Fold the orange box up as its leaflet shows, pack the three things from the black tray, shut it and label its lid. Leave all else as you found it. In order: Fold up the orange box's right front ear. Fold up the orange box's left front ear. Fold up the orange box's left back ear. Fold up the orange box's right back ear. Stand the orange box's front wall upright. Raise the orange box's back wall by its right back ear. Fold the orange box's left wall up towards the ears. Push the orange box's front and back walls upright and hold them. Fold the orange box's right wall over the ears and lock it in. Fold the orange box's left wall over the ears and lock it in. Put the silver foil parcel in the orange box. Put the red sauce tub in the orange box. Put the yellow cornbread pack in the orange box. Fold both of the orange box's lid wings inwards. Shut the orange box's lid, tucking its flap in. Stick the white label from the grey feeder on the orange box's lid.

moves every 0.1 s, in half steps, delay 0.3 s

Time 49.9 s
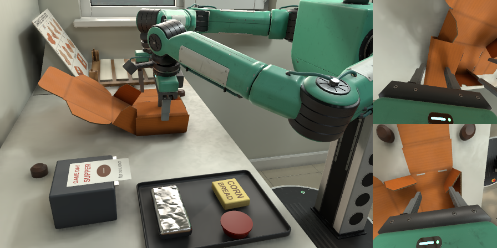C526 R480586492503600502598497522072e515539576 L488583446492597521481477596052e564550378

L492508497507500490500
L492508497
hold
hold
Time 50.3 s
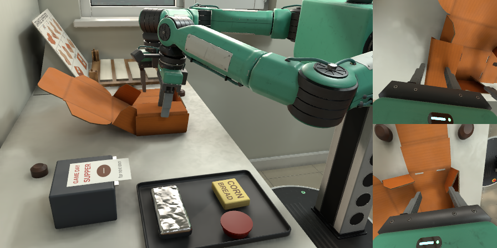C526 R481585492504600502597496522072e515540575 L488582447487599509482488598052e562547380

L505510502
hold
R502504499499500503484
R505486498496500502500
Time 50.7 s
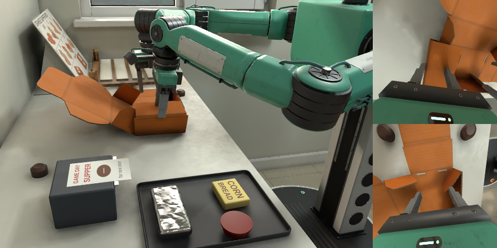C526 R480586492504600502597495522072e515539575 L486582446487599510481487597051e562546380

R512462493489502500500
R533464481466502497500
R560490467439504494500
R575508461424504492500
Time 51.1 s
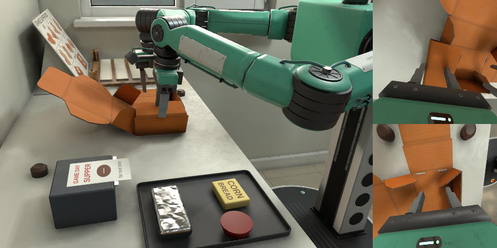C526 R480585491504600501597496523056e515539576 L486582446487599510481488597052e562546380

R577510456422504491500
R563526449438502492500
R542548442460502493500
R524554446
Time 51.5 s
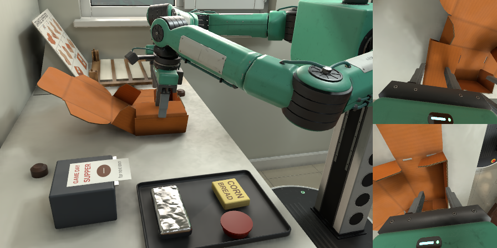C526 R491581485507593464598500520056e519548590 L487582446487599510481488597051e562546380

R513544459493500499500
R506526478
R503512492500500500500
hold
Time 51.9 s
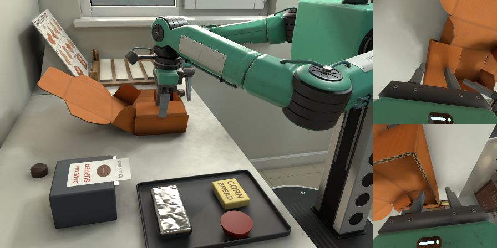C526 R500589474510577437598502518056e523563596 L487582446487599510481488597052e562546380

hold
hold
hold
hold
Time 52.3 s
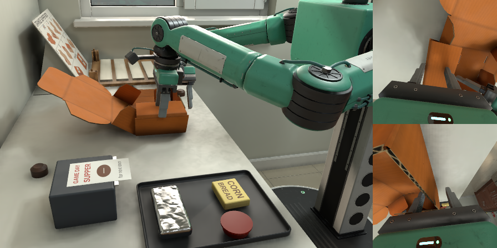C526 R501592472510577437598502518056e523565594 L487582446487599510481488597052e562546380

R502498499
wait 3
R502500499500500500460
R502500499500500500460
R502500499500500500460
R503498501500500500468
hold
R498498501
